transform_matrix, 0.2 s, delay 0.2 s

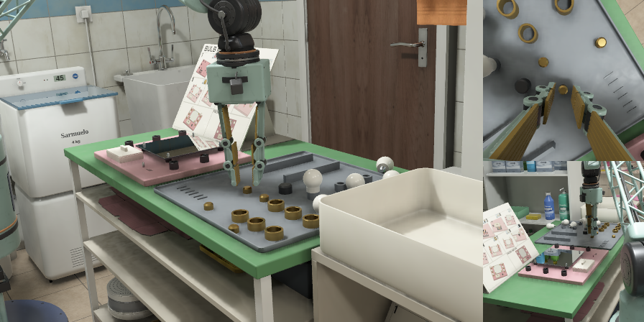R 488 -832 48, 0 0 -100, -71 70 0, 34. Base. Camera -164 -1891 430, 50 82 -27, 84 -53 -7
matrix: -0.705 -0.709 0.001 0.488 -0.709 0.705 0.000 -0.832 -0.001 -0.001 -1.000 0.048; gripper: 0.034
base: 0.000 0.000 0.000

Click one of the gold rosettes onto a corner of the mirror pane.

matrix: -0.705 -0.709 0.003 0.488 -0.709 0.705 -0.001 -0.832 -0.001 -0.003 -1.000 0.031
